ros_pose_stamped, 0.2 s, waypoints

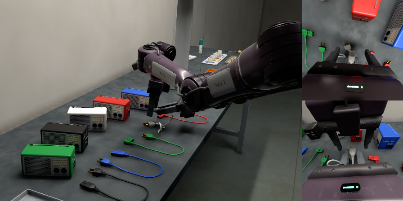R 642 271 860, 44 83 -34, 88 -47 0, 21. L 657 298 863, 6 12 -99, 88 -47 0, 80. Camera -464 658 1319, 90 -28 -34, -28 -96 5
right_pose: {position: {x: 0.6417, y: 0.2713, z: 0.8605}, orientation: {x: -0.702, y: -0.423, z: -0.491, w: 0.296}}
right_gripper: {position: 0.0210}
left_pose: {position: {x: 0.6573, y: 0.2983, z: 0.8626}, orientation: {x: -0.856, y: -0.512, z: -0.059, w: 0.036}}
left_gripper: {position: 0.0799}

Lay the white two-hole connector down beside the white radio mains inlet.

right_pose: {position: {x: 0.6417, y: 0.2711, z: 0.8605}, orientation: {x: -0.702, y: -0.423, z: -0.491, w: 0.296}}
right_gripper: {position: 0.0000}
left_pose: {position: {x: 0.6570, y: 0.2988, z: 0.8627}, orientation: {x: -0.858, y: -0.509, z: -0.059, w: 0.036}}
left_gripper: {position: 0.0399}
